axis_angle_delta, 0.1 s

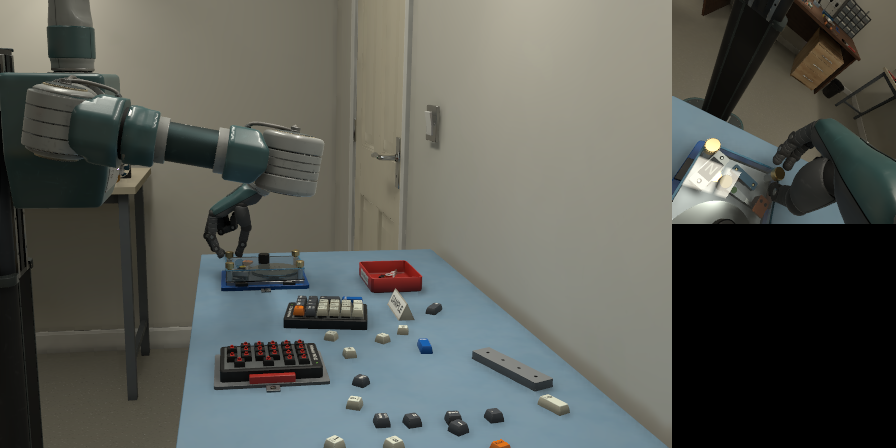R 307 152 904, 1 -1 -100, -99 17 -1, 20, tips 14 29 125, 24 63 126, 7 65 125, -10 42 58, -22 41 53. Base. Camera 294 -1286 1246, 15 97 -20, 99 -16 1

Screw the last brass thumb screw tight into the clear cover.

position: 0.0 0.1 0.0; rotation: -0.02 0.00 1.00 26.0; gripper: 2.2; thumb: 0.1 0.0 0.0; index: 0.0 0.2 0.0; middle: 0.0 0.0 0.0; ring: 0.0 0.0 0.4; little: 0.1 -0.1 0.3
base: 0.0 0.0 0.0
